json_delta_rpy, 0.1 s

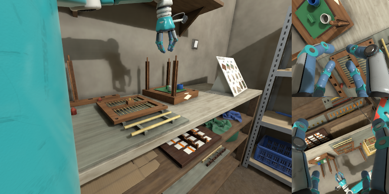R 368 -203 295, -15 62 -77, -39 68 62, 126, tips 0 -73 123, 72 0 123, 0 72 123, -72 0 123. L 546 499 281, 26 9 -96, 27 -96 -2, 32, tips 0 23 123, 23 0 123, 0 -23 123, -23 0 123. Base. Head 55 16. Camera 131 77 215, 55 79 -28, 82 -57 0

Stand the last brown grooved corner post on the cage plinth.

{"left": {"position": {"x": -20.2, "y": 4.0, "z": -2.8}, "rotation": {"roll": 0.3, "pitch": 0.3, "yaw": 3.6}}}
